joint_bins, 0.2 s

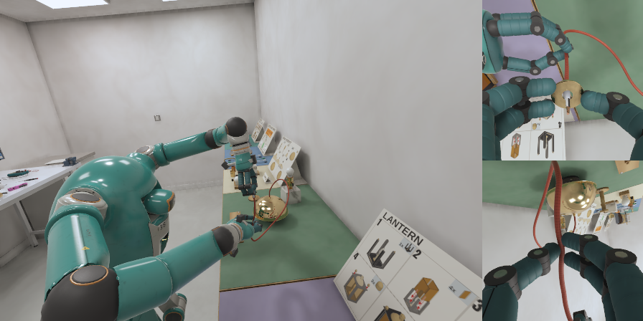R joints 76 77 -80 120 -41 4 39, 480 -75 201, 40 84 -36, -87 47 12, 1, tips 0 -11 147, 12 7 148, -12 8 148. L joints 107 31 -60 82 -88 93 145, 491 -59 303, 14 -19 -97, 35 93 -13, 22, tips 0 25 130, 12 -14 131, -12 -14 131. Torso joints 473. Base. Camera 453 -738 643, 1 95 -30, 99 -5 -10

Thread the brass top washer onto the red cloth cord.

128 128 128 128 128 128 128 0 128 128 128 128 128 128 128 128 128 123 126 125 129 124 123 128 16 128 128 128 128 128 128 128 128 128 128 128 128 128
